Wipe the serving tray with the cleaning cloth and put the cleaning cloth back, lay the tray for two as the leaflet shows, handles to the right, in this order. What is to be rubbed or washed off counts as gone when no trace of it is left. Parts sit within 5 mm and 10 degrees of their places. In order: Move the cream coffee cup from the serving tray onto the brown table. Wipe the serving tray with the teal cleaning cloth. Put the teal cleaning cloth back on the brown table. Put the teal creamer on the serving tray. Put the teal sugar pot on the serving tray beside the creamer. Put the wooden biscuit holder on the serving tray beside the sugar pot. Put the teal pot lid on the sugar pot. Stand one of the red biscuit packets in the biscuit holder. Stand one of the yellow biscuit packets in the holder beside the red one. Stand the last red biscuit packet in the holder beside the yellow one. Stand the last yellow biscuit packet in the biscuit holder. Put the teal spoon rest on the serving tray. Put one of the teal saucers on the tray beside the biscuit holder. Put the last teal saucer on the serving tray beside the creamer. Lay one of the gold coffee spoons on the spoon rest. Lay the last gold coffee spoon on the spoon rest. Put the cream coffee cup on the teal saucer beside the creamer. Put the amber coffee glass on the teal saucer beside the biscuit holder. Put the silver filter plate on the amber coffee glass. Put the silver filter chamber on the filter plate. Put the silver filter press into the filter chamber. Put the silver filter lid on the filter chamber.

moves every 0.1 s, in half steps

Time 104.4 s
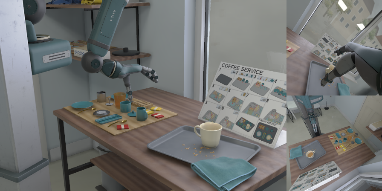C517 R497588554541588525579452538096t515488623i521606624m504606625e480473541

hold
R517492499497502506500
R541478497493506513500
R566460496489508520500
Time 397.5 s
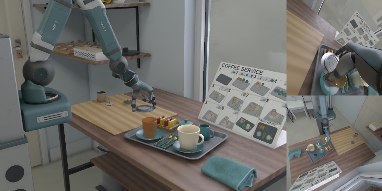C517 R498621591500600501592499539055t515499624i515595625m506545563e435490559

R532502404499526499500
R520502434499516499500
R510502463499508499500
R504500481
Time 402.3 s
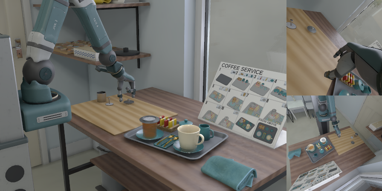C517 R476618624501600499569500572040t515508625i515583625m507543574e426490569

R437500608501472501500
R437500608501474501500
R439500607503474500500
R439502607503476500500
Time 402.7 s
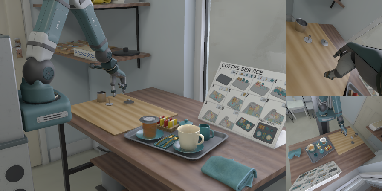C517 R465618645501600499554500584041t515508625i515585625m506543575e424492578

R439502607501478501500
R439500607501478501500
R439500607501480501500
R438500604501482501500
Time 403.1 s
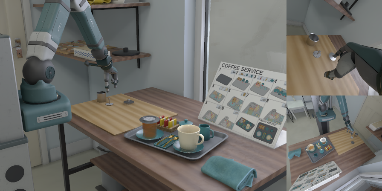C517 R453618667501600499541500591041t515509625i515585625m506543575e421497588

R438500604501482501500
R440504603501482501500
R440512603501484501500
R447526592501486501500
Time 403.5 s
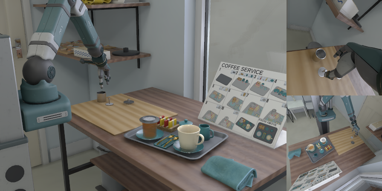C517 R443618685500600499530501595041t515509625i515585625m506543575e418504599

R456542577503490500500
R471544549503494500500
R485530525
R493516507
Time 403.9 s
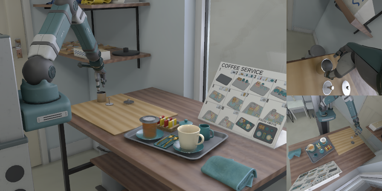C517 R436626699500600500524500597041t515509625i515585625m506543575e417512608

R497508500
R500504500500500500500
hold
hold
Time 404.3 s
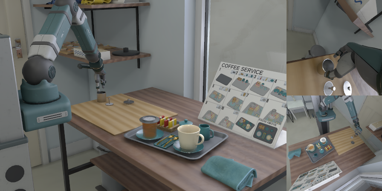C517 R435627699500600500524500597041t515509625i515585625m506543575e417513609

hold
R501522499
R503544500
R503548500
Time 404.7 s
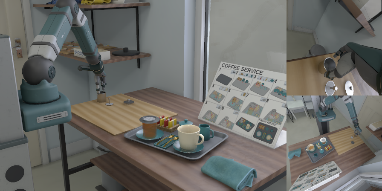C517 R436632699500600500524500597041t515509625i515585625m506543575e418516611

R501534501
R501516499
R500506497
hold
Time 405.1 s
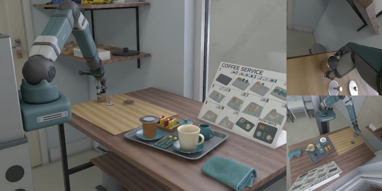C517 R436636699500600500524500597041t515509625i515585625m506543575e418518613

R500500500t500503500i500495500
hold
Ri500495500
Rt500503500i500495500
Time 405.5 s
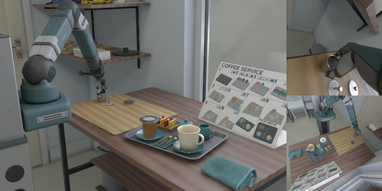C517 R436637699500600500524500597036t515511625i515581625m506543575e419518613

Ri500495500
Rt500503500i500495500
Rt500502500i500498500
Rt501506499i501494499m500500498
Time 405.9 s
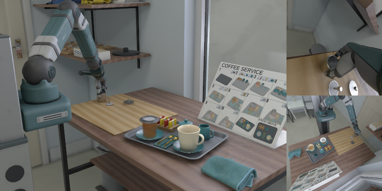C517 R436637699500600500524500597034t515512625i515578626m506543575e419518613

Rt501511499i501489499m500500497
Rt501511499m500500497
Rt500513498i501487498m500500497
Rm500500497
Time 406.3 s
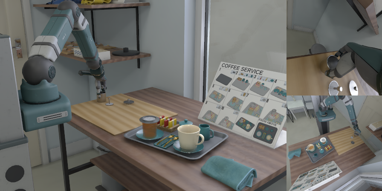C517 R436637699500600500524500597032t515513624i515576626m506543571e418518613

Rm500500497
Rt501513499m500500497
hold
R500494500m500500497
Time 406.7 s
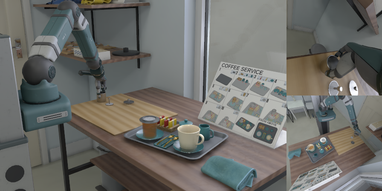C517 R436637699500600500524500597032t515513624i515576625m506544568e418518613

R500468500
R501438496m500500497
R508412483500502500500
R517404467500504500500
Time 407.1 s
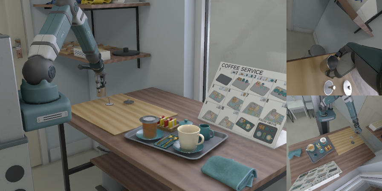C517 R436626698500600500524500597032t515513624i515576625m506544564e418512608

R531416444500508500500m500501498
R543436425499512501500
R551462411499514501500
R555482403500516500500
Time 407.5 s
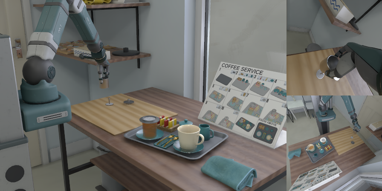C517 R444612684500600501532500595033t515513624i515576625m506545563e418499594

R556494399500518500500
R557498400497518500500
R559500399497520500500
R559502399497520500500
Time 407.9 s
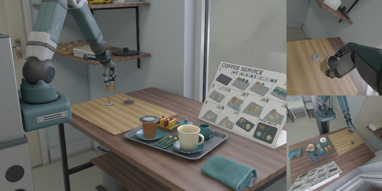C517 R453611666500600500542500591033t515513624i515576625m506545563e420493582

R559500399500522500500
R560500397500524500500
R560500397499524499500
R562500396497524500500
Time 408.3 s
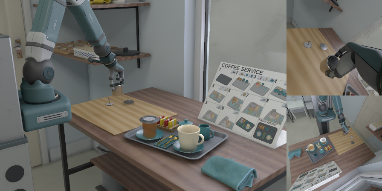C517 R466611643500600501558499581033t515513624i515576625m506545563e421489572

R560500395497526500500
R560502395500528500500
R562502396500530500500
R562500396499530499500
